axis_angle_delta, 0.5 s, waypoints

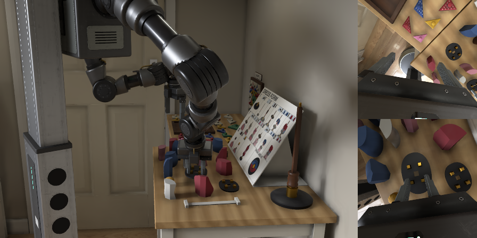R 297 -312 47, 27 32 -91, 77 -64 0, 37. L 451 74 141, 0 0 -100, 0 -100 0, 110. Base. Camera -397 -1294 556, 52 81 -26, 84 -53 1

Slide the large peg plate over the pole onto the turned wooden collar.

right position: 5.9 -10.5 14.9; rotation: -0.01 0.09 1.00 4.6; gripper: 2.8
left position: 0.0 0.0 0.0
base: 0.0 0.0 0.0
